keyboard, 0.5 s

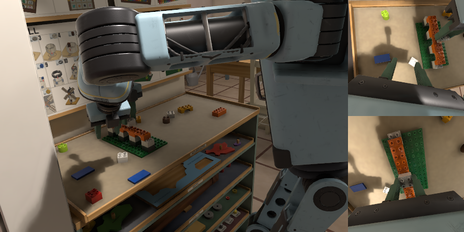R -180 397 949, 1 100 0, 67 -1 74, 31. L -218 371 793, -24 86 45, 88 0 47, 47. Base. Camera 1305, -2 38 92, 100 5 0

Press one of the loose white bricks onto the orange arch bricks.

R> a1 f10 q1 j5 x30
